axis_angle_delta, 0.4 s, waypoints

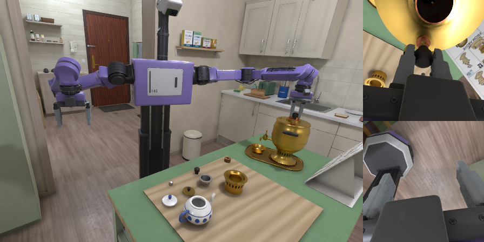R 320 -430 283, 0 0 -100, 0 -100 0, 94. L 462 621 312, 0 0 -100, 76 65 0, 27. Base. Camera 1149 -284 578, -88 34 -34, 34 94 6

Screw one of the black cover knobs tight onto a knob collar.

right position: 0.0 0.0 0.0
left position: -0.1 0.0 -1.0; rotation: -0.83 0.53 0.14 0.1; gripper: 0.0
